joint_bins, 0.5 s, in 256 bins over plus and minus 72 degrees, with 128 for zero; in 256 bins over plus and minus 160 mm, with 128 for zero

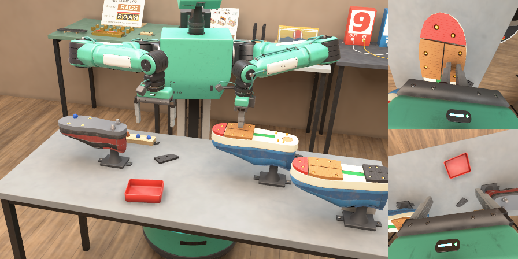R joints 108 30 -95 83 -76 96 -113, 652 -154 284, 1 0 -100, -24 -97 0, 110. L joints 113 41 -105 112 106 -84 -36, 522 162 213, 0 0 -100, -97 25 0, 13. Torso joints 561. Base. Camera 1942 -64 907, -89 3 -45, 2 100 2

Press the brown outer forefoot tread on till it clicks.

128 127 128 127 128 128 127 255 125 128 127 128 125 130 128 31 127 128 128 128
